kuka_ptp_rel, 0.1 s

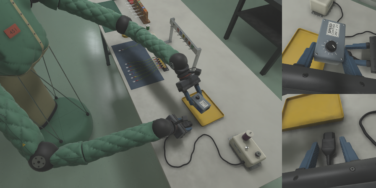R joints 48 27 -48 75 -115 45 -19, 1023 -117 19, 57 56 -61, 70 -71 -1, 48. L joints 59 20 -57 75 -128 48 2, 1044 -23 122, 60 -50 -62, -66 -75 -2, 56. Torso joints 691. Camera 911 -618 907, -15 57 -81, 97 25 0

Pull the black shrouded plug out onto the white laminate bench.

R: PTP_REL {A1 -0.04, A2 0.11, A3 0.01, A4 0.25, A5 -0.07, A6 0.07, A7 0.17}
L: PTP_REL {A1 -0.02, A2 0.02, A3 0.01, A4 -0.18, A5 0.14, A6 -0.13, A7 -0.22}
L: GRIP(45.7)
